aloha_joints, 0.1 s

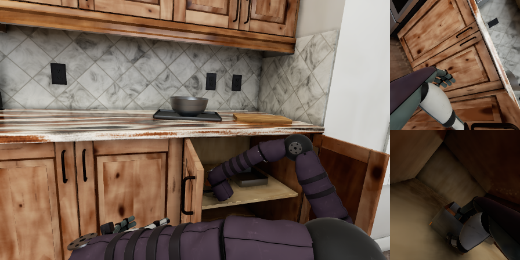R joints -15 25 -23 103 78 -60 -58, 611 -456 35, 23 -52 -82, 37 -73 57, 2, tips 16 30 139, 21 48 140, 4 46 139, -13 43 136, -28 47 121. L joints -1 12 -17 95 68 67 0, 572 158 232, -9 -100 1, -93 8 37, 114, tips 15 24 137, 21 -109 141, 4 -109 141, -13 -110 136, -28 -111 118. Torso joints 24. Camera 227 598 610, 43 -88 -21, -89 -45 5
[-0.015, 0.218, -0.290, 1.653, 1.195, 1.167, -0.004, 1.00, 0.015, 0.024, 0.137, 0.021, -0.109, 0.141, 0.004, -0.109, 0.141, -0.013, -0.110, 0.136, -0.028, -0.111, 0.118, -0.260, 0.444, -0.403, 1.789, 1.356, -1.053, -1.009, 0.02, 0.016, 0.030, 0.139, 0.021, 0.048, 0.140, 0.004, 0.046, 0.139, -0.013, 0.043, 0.136, -0.028, 0.047, 0.121, 0.024]

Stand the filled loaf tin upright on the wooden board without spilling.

[-0.014, 0.218, -0.290, 1.653, 1.195, 1.168, -0.004, 1.00, 0.015, 0.024, 0.137, 0.021, -0.109, 0.141, 0.004, -0.109, 0.141, -0.013, -0.110, 0.136, -0.028, -0.111, 0.118, -0.263, 0.437, -0.402, 1.786, 1.359, -1.057, -1.021, 0.00, 0.016, 0.043, 0.136, 0.020, 0.040, 0.137, 0.004, 0.044, 0.139, -0.013, 0.043, 0.136, -0.028, 0.046, 0.120, 0.024]
